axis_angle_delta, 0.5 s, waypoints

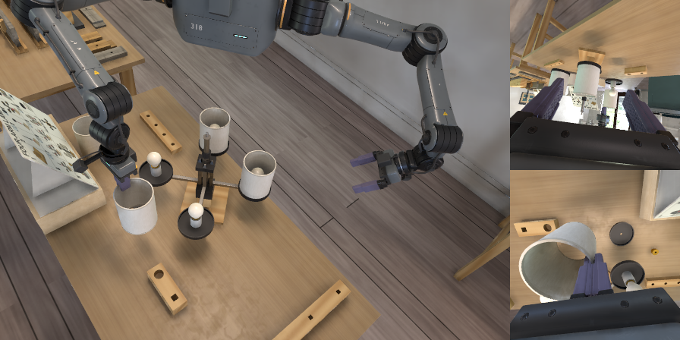R 526 -153 302, 0 0 -100, -55 -83 0, 3. L 312 499 310, 7 -78 -62, 100 9 0, 94. Base. Camera 1064 212 1145, -63 -2 -77, -18 98 12

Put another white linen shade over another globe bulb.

right position: -2.0 10.3 9.6; rotation: 0.00 0.02 1.00 16.9; gripper: 0.0
left position: 0.0 0.0 0.0; gripper: 9.4
